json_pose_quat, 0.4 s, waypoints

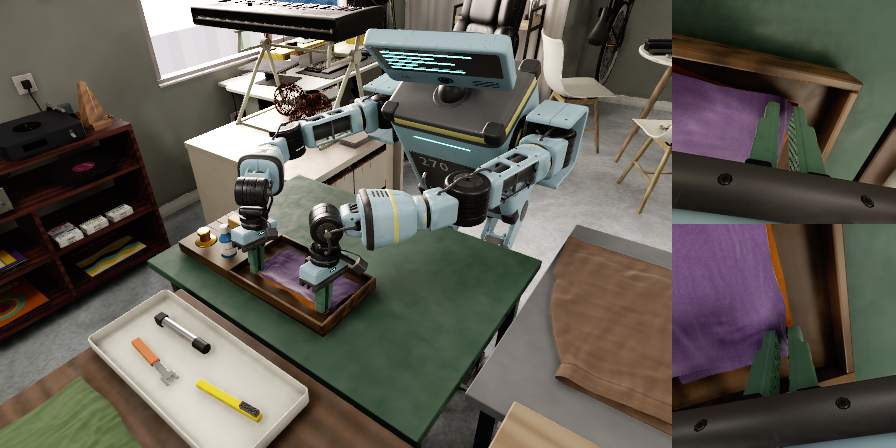R 680 -227 31, 15 3 -99, 99 1 15, 9. L 680 2 32, 14 0 -99, 99 2 14, 10. Base. Camera 1206 545 755, -61 -57 -55, -65 76 -6
{"right": {"position": [0.680, -0.227, 0.031], "rotation": [0.044, 0.702, 0.708, 0.065], "gripper": 0.009}, "left": {"position": [0.680, 0.002, 0.032], "rotation": [0.052, 0.697, 0.714, 0.048], "gripper": 0.010}, "base": [0.000, 0.000, 0.000]}

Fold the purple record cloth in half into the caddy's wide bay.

{"right": {"position": [0.693, -0.226, 0.037], "rotation": [0.045, 0.702, 0.708, 0.066], "gripper": 0.018}, "left": {"position": [0.691, 0.000, 0.037], "rotation": [0.053, 0.697, 0.714, 0.048], "gripper": 0.018}}
